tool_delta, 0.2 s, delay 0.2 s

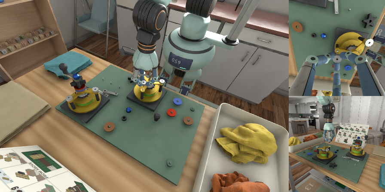R 26 397 430, 0 100 0, 75 0 66, 19, tips 0 -16 146, 15 9 146, -17 9 146. Base. Camera 553, 6 75 66, 100 -8 0

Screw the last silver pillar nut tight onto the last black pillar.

R500501503500500500485t500513494i484491491m516491492 B500500500
